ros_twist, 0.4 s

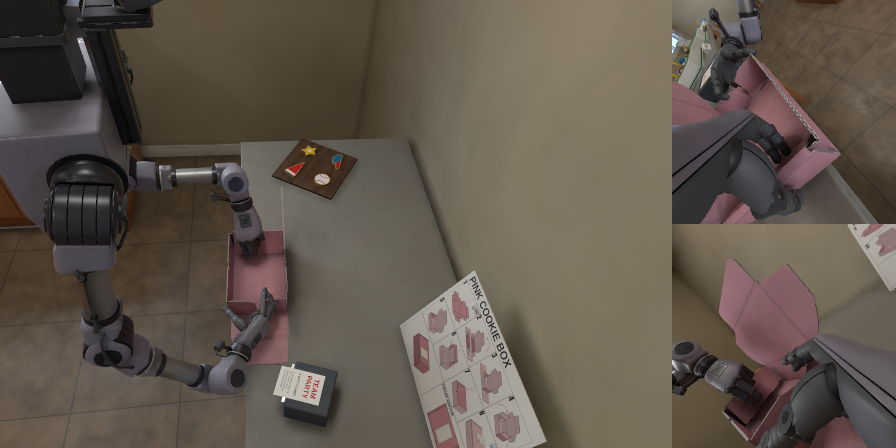R 288 -103 75, -15 98 -14, 97 17 15, 96, tips 15 -12 123, 26 105 125, 5 106 125, -11 40 66, -27 38 60. L 331 127 45, 28 19 -94, 10 97 22, 43, tips 15 -18 124, 23 -77 126, 5 -75 125, -11 -40 66, -27 -37 59. Base. Camera 266 -819 1252, 22 61 -76, 97 -24 8

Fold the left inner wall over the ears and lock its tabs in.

right_twist: {linear: {x: 0.000, y: 0.000, z: 0.000}, angular: {x: 0.00, y: 0.00, z: 0.00}}
right_gripper: {position: 0.096}
right_thumb: {thumb_x: 0.000, thumb_y: 0.000, thumb_z: 0.000}
right_index: {index_x: 0.000, index_y: 0.000, index_z: 0.000}
right_middle: {middle_x: 0.000, middle_y: 0.000, middle_z: 0.000}
right_ring: {ring_x: 0.000, ring_y: 0.000, ring_z: 0.000}
right_little: {little_x: 0.000, little_y: 0.000, little_z: 0.000}
left_twist: {linear: {x: 0.000, y: 0.006, z: -0.004}, angular: {x: 0.00, y: 0.00, z: 0.00}}
left_gripper: {position: 0.035}
left_thumb: {thumb_x: 0.000, thumb_y: -0.011, thumb_z: 0.000}
left_index: {index_x: 0.000, index_y: 0.000, index_z: 0.000}
left_middle: {middle_x: 0.000, middle_y: -0.003, middle_z: 0.001}
left_ring: {ring_x: 0.000, ring_y: 0.000, ring_z: 0.000}
left_little: {little_x: 0.000, little_y: 0.000, little_z: 0.000}
cmd_vel: {linear: {x: 0.000, y: 0.000}, angular: {z: 0.000}}
